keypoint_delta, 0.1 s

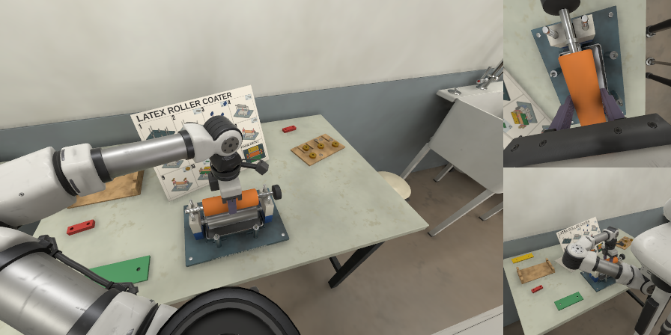R -58 463 326, 0 100 0, 26 0 -97, 47. Base. Head -15 45. Camera 580, 0 71 70, 100 0 0

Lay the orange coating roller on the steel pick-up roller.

R500504499503500488497500512 B500500500
